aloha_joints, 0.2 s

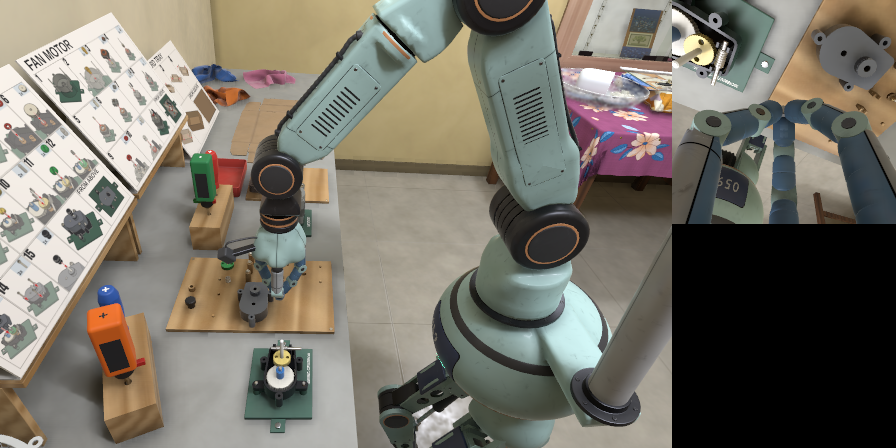R joints 1 15 120 0 37 92, 390 -5 121, 0 0 -100, -4 -100 0, 1, tips 0 -10 146, 8 4 146, -5 3 145. Torso joints 276. Base. Camera 357 527 671, -9 -80 -60, -100 5 8
[0.012, 0.254, 2.102, 0.002, 0.654, 1.600, 0.01, 0.000, -0.010, 0.146, 0.008, 0.004, 0.146, -0.005, 0.003, 0.145, 0.276, 0.000, 0.000, 0.000]

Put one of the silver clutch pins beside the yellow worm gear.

[-0.050, 0.247, 2.115, -0.010, 0.648, 1.829, 0.00, 0.000, -0.008, 0.145, 0.004, 0.002, 0.144, -0.001, 0.001, 0.143, 0.276, 0.000, 0.000, 0.000]
